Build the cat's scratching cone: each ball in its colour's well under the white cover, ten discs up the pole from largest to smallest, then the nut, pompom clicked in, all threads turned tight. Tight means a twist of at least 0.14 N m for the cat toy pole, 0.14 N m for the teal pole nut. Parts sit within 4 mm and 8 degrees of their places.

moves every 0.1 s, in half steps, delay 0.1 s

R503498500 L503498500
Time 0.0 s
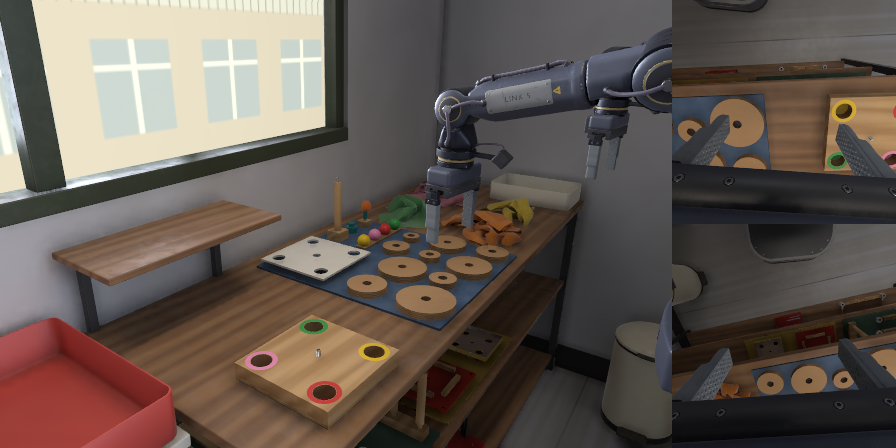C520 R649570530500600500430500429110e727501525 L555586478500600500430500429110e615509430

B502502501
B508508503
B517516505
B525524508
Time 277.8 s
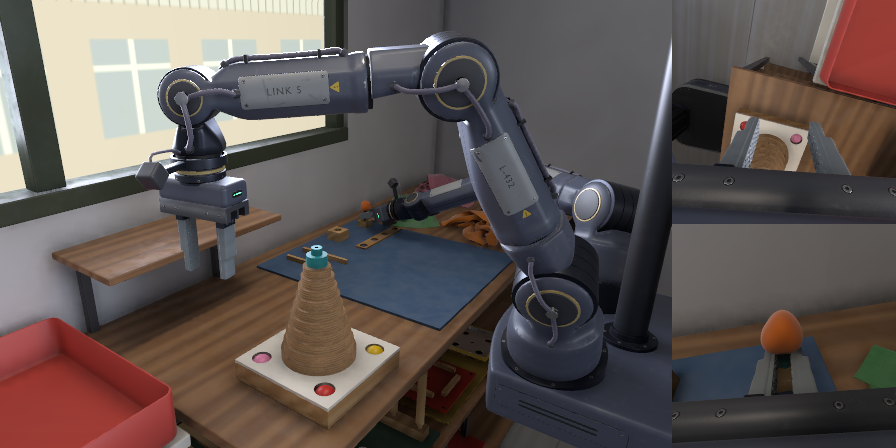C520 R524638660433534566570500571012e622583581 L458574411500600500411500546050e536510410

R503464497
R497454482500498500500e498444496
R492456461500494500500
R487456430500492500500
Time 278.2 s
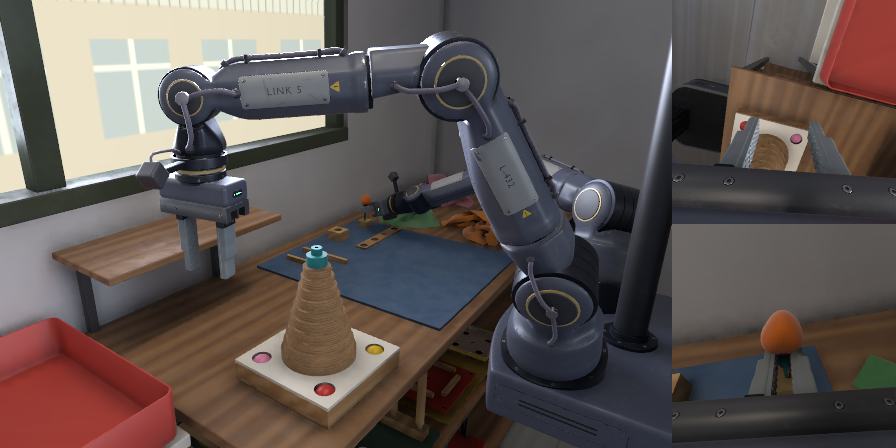C520 R524631658432534565569500572012e623577581 L458574411500600500411500546050e537510410

R485458407500488500500
R482456394500486500500
R480458392500486500500
R479456391500486500500
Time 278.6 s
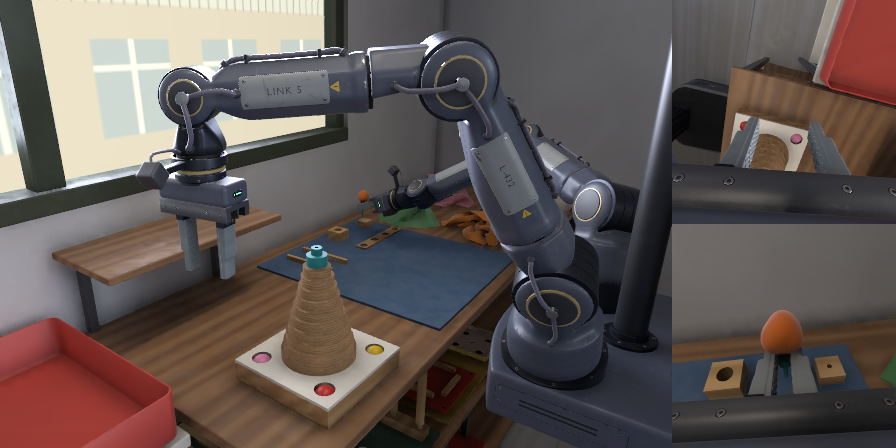C520 R521623639428534560564500577012e626564580 L458574411500600500411500546050e537510410

R478456388500484500500
R480456389500484500500e496444480
R479458391500484500500
R479456391500484500500
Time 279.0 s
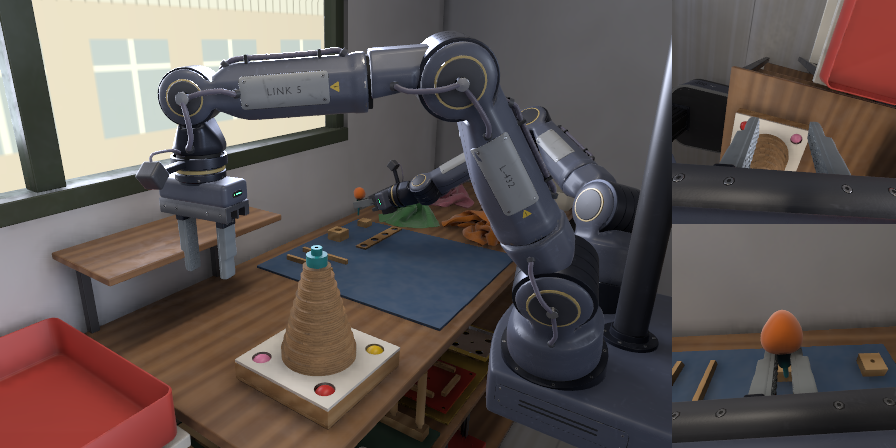C520 R516614617422534552555499583012e628553577 L458574411500600500411500546050e536510410

R480456389500484500500
R483456392500484500500
R483456392500484500500
R480454389500484500500
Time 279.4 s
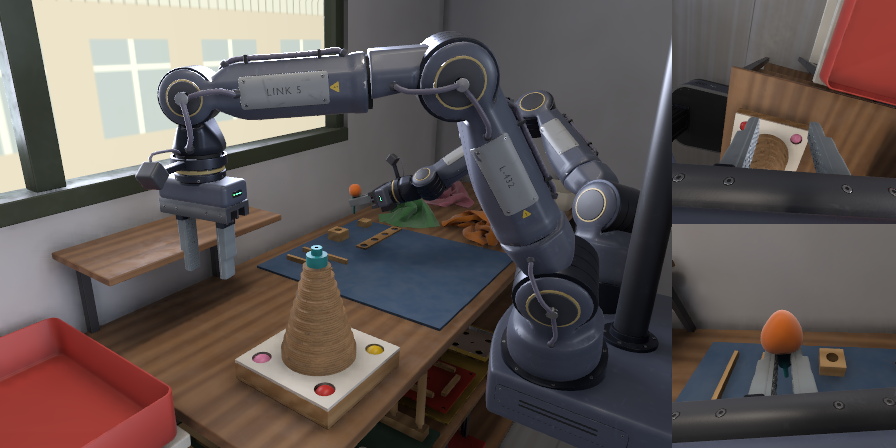C520 R512606595416534543546499589012e626543572 L458574411500600500411500546050e536510410

R482456394500484500500
R481456391499482502500
R484456391500480500500
R484456391500480500500e485458463
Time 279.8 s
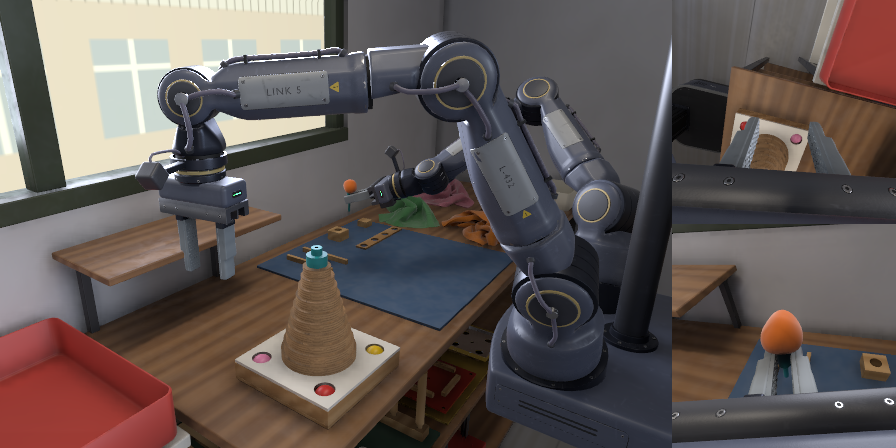C520 R508597573412534533535500594012e624534567 L458574411500600500411500546050e536510410

R484454391500482500500e483458461
R484454391498482499500e485462463
R484452391498480499500e486466464
R484454391500478500500e486468464
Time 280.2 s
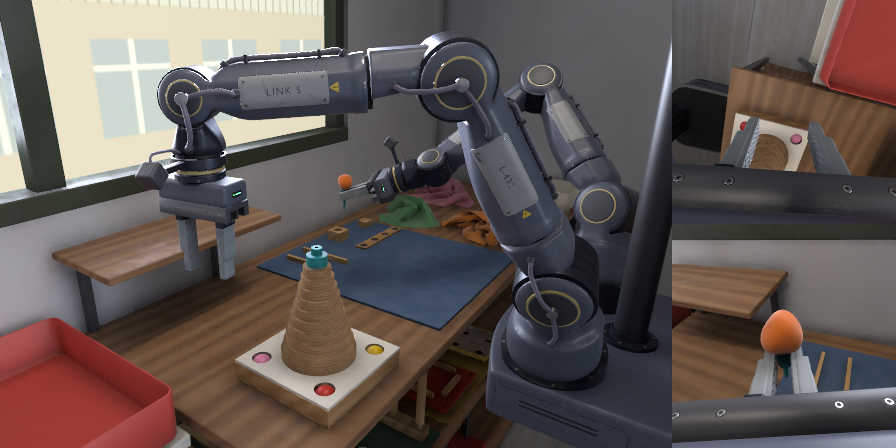C520 R504588551409535521522500597012e621526559 L458574411500600500411500546050e536510410

R486454392499478502500e485470463
R486456392500478500500e485472463
R487454390500478500500
R487458390500478500500
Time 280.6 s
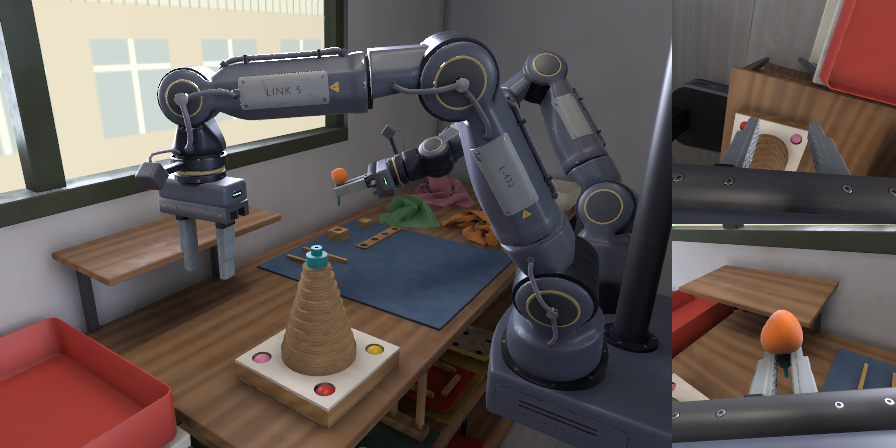C520 R501579528407535507507500600012e618519552 L458574411500600500411500546050e536510410

R487458387499476502500
R487462385500474500500
R488466386500474500500
R488470383502472501500
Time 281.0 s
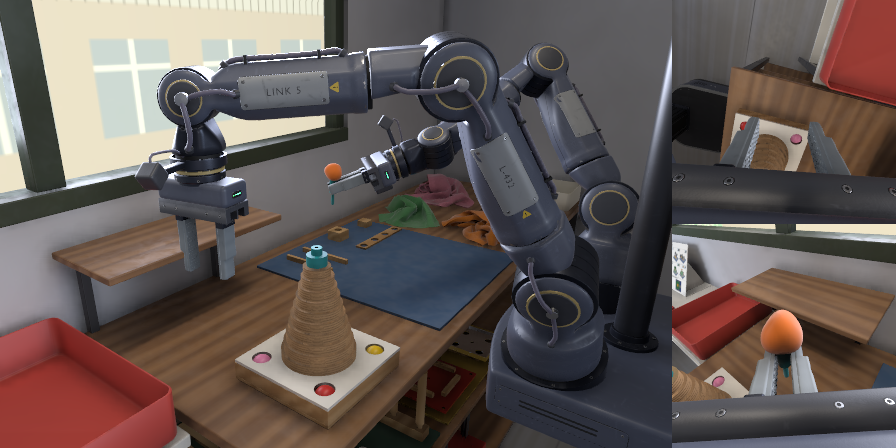C520 R497571505407535491490500600012e615515544 L458574411500600500411500546050e536510410

R488476383499470502500
R488484380499468502500
R488494380500466500500
R489504382500464500500
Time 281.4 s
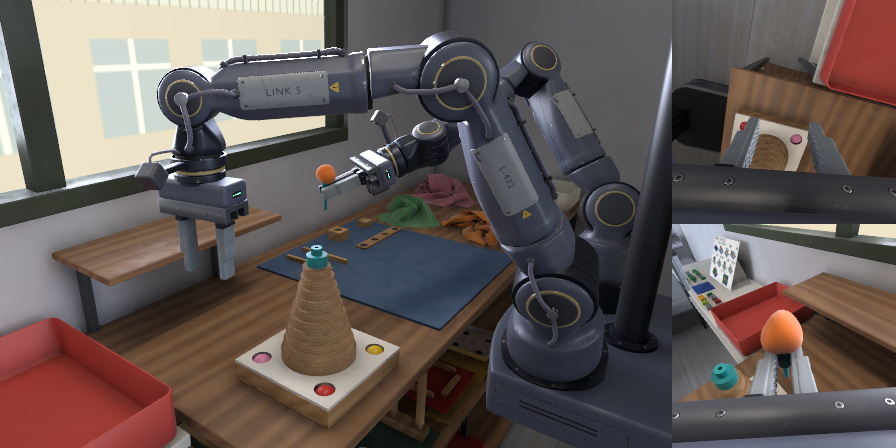C520 R494567481410534472470500595012e607515538 L458574411500600500411500546050e536510410

R489510384500464500500
R494510404499468502500
R496506425499474502500
R500502460
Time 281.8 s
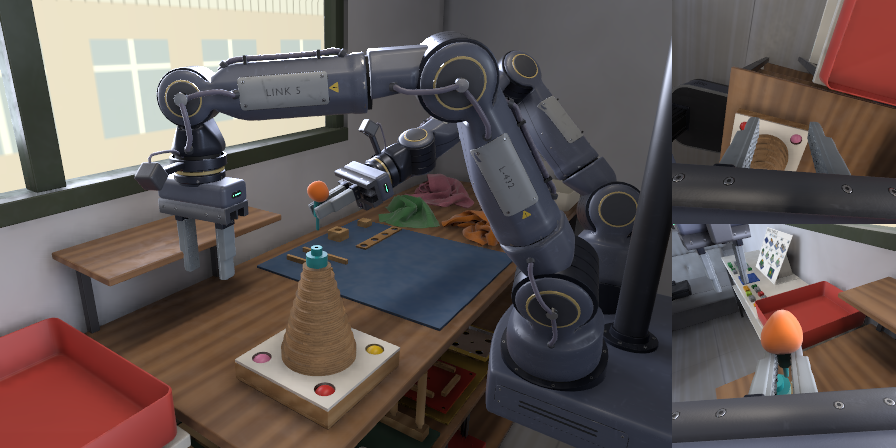C520 R491569459420535451448500586012e596519534 L458574411500600500411500546050e536510410

R502500486
hold
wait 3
R504498501
R506498502
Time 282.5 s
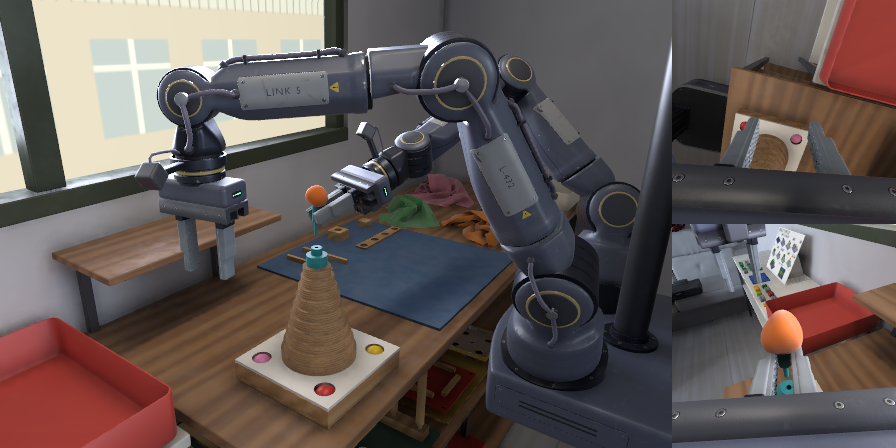C520 R491570456421534449445500584012e593521533 L458574411500600500411500546050e536510410

hold
R505498504
hold
hold
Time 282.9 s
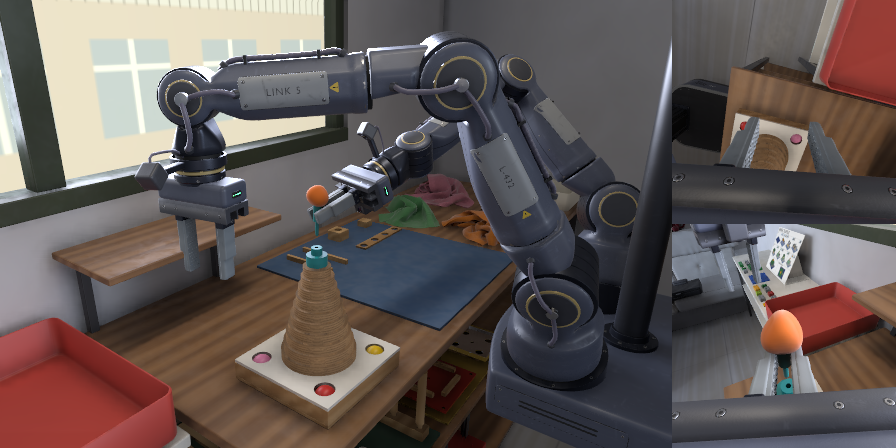C520 R491570456421534449445500584012e594521534 L458574411500600500411500546050e536510410

R501512498
R501526498500500497500
R503530500
R503522500
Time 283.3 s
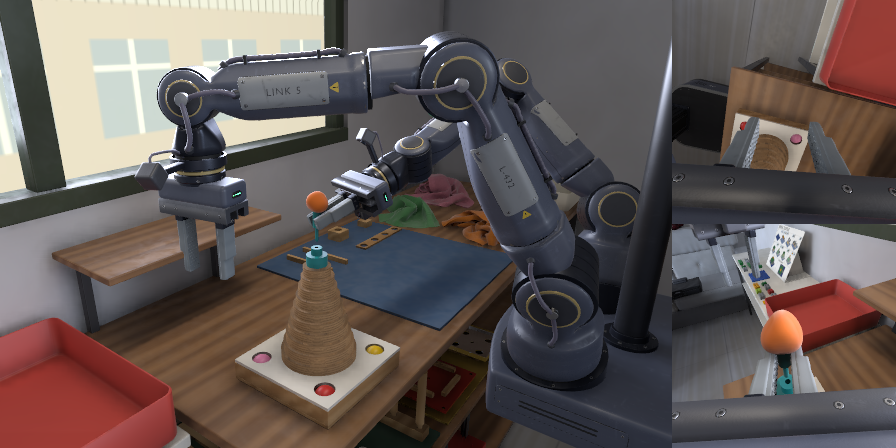C520 R491573456422535449445501584012e592523535 L458574411500600500411500546050e536510410

R502516501
R503514500
hold
R504502501
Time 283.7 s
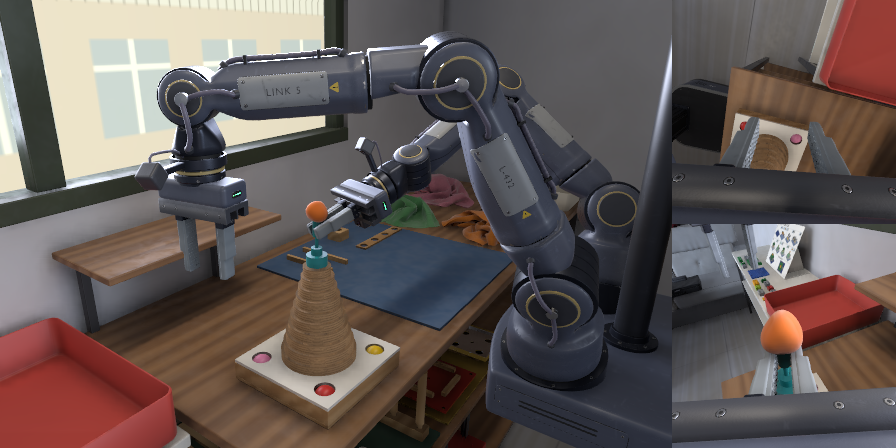C520 R491577456422535449445501584012e590526536 L458574411500600500411500546050e536510410

hold
hold
R503504500
R503510500
R503512500
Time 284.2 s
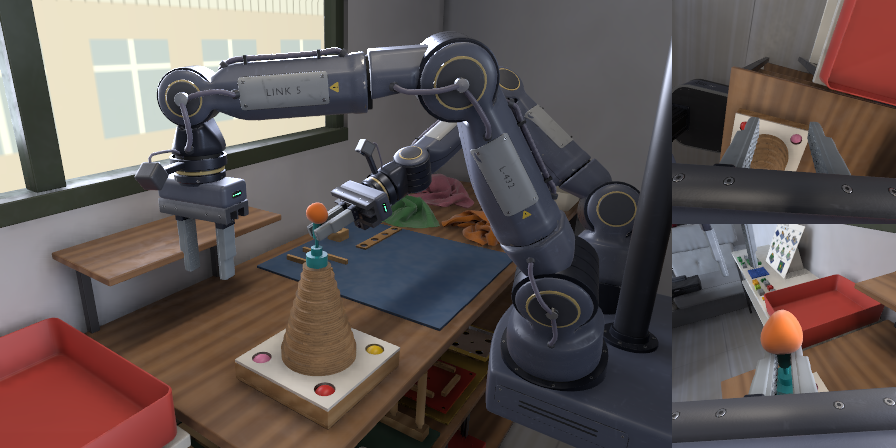C520 R491578456422535449445501584012e589527537 L458574411500600500411500546050e536510410

R504512501
R504516501
R503522500
hold
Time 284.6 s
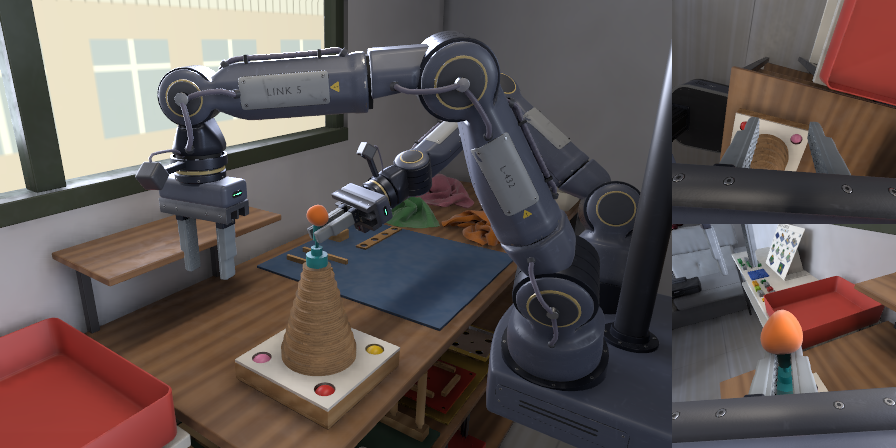C520 R491579456421534449445500584012e588530539 L458574411500600500411500546050e536510410

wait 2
R503514500
R503506500
R503500500
R503494500500498497500
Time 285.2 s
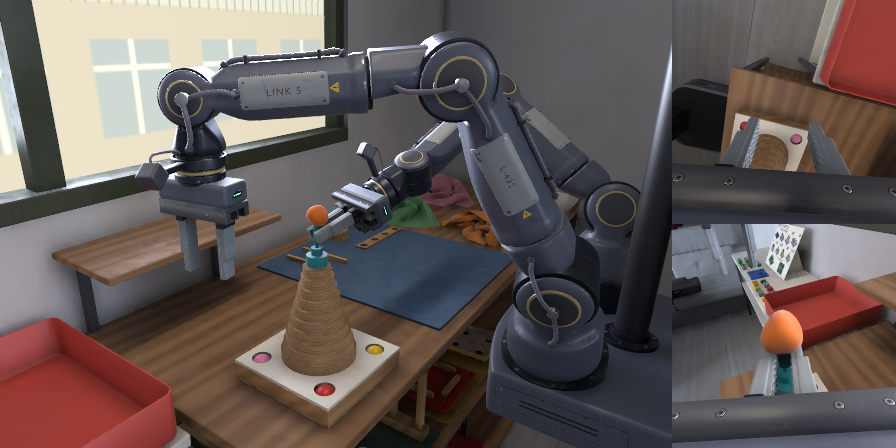C520 R491579456421534449445501584012e588529539 L458574411500600500411500546050e536510410

R503492500
hold
hold
R506492500497500500536
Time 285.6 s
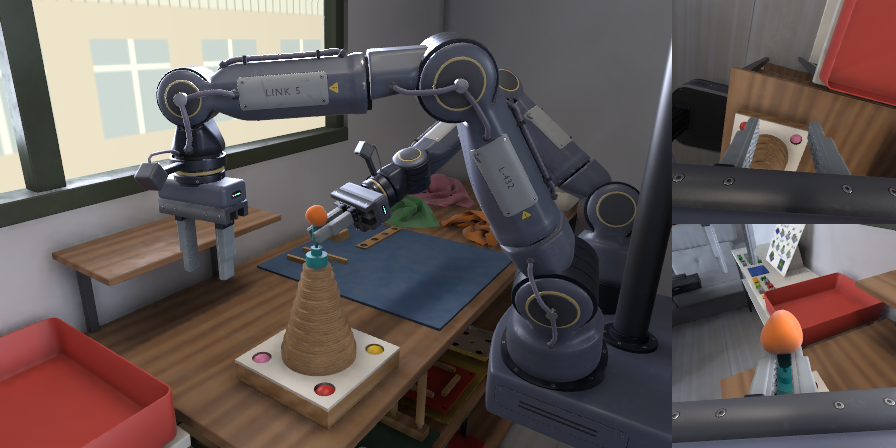C520 R491579456422536449445501584012e589527537 L458574411500600500411500546050e536510410

hold
hold
hold
hold
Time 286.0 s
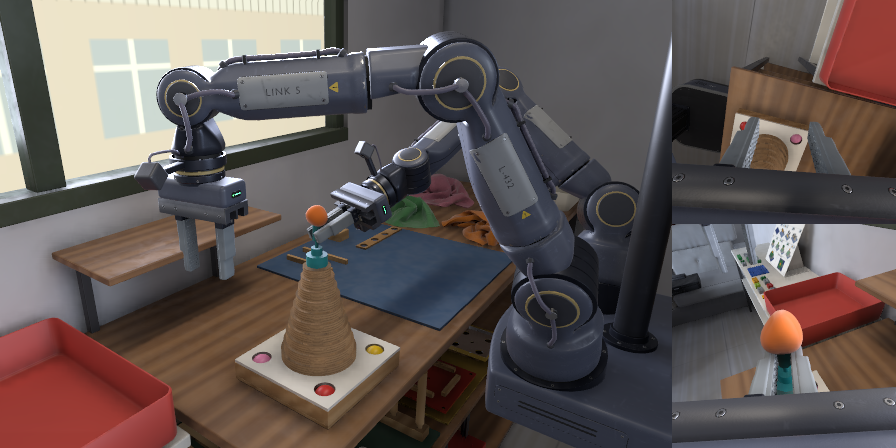C520 R491578456422536449445501584015e589527537 L458574411500600500411500546050e537510410

hold
hold
R502502501500500500500
hold
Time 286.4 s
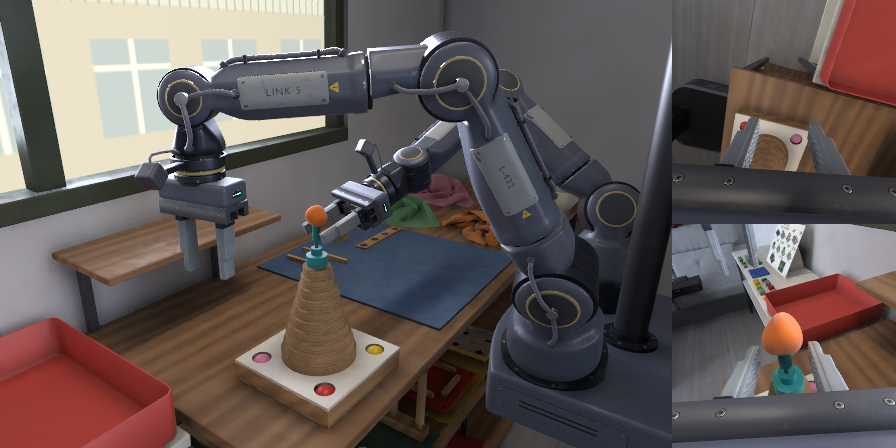C520 R491578456422535448445502584048e589527537 L458574411500600500411500546050e536510410

hold
hold
R521490513
R541482526
R558472537
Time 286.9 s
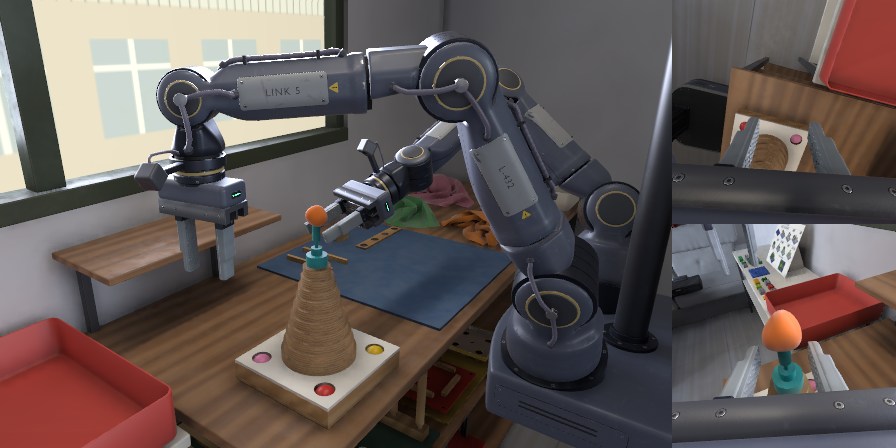C520 R494577458422535448445502584048e590527538 L458574411500600500411500546050e536510410

R567468542
R576460550
R581458553
R570462545
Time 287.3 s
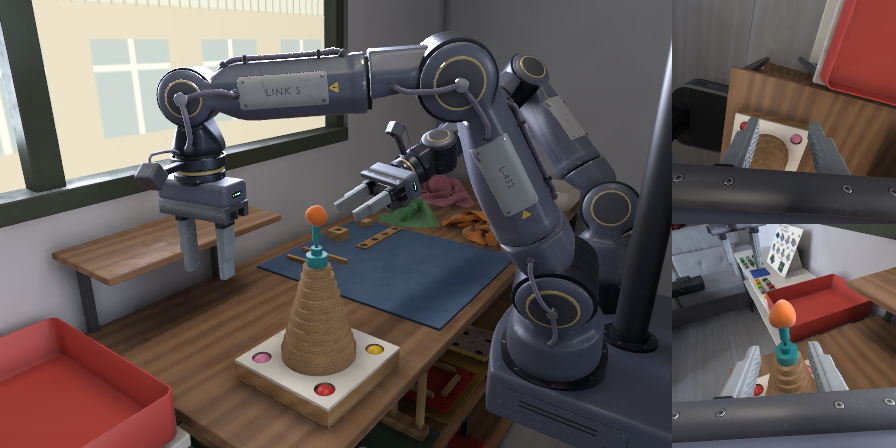C520 R507570467422535448445501584048e605521545 L458574411500600500411500546050e536510410

R553472533
R530484518
R513494506
hold
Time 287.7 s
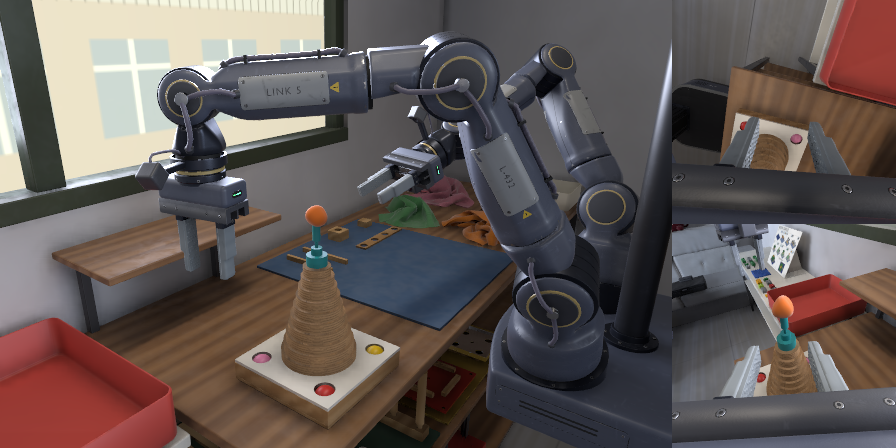C520 R516565473422535448445501584048e620516547 L458574411500600500411500546050e536510410

hold
hold
hold
hold
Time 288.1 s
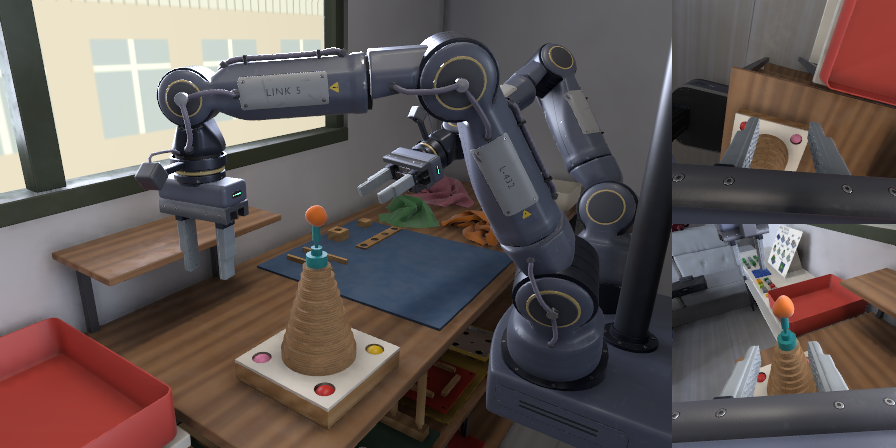C520 R516565473422535448445501584048e620516547 L458574411500600500411500546050e536510410

hold
hold
hold
hold
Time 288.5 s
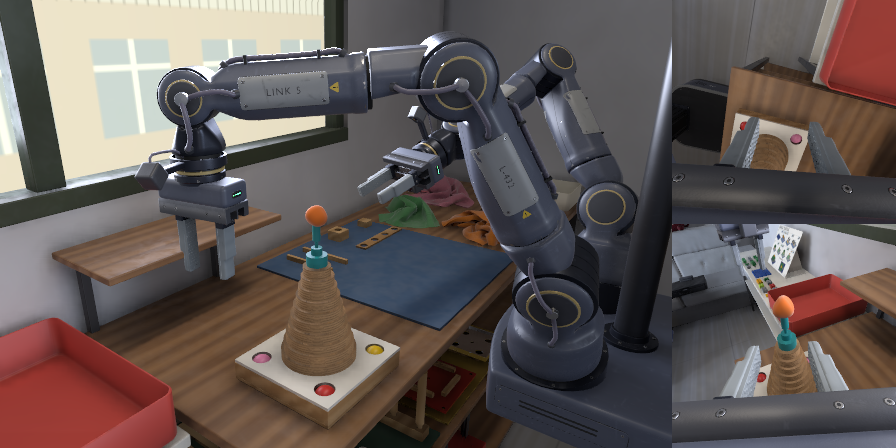C520 R516565473422535448445501584048e620516547 L458574411500600500411500546050e536510410

done
